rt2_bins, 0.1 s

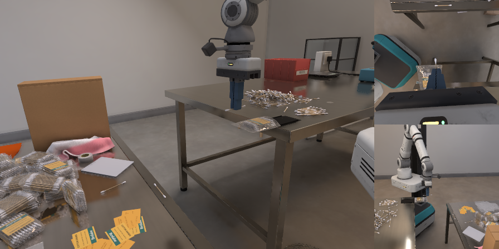R 243 461 688, 1 1 -100, 66 75 1, 1. Camera -372 421 838, 91 26 -31, 26 -96 -4

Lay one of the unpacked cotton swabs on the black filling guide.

0 139 112 130 127 129 126 254
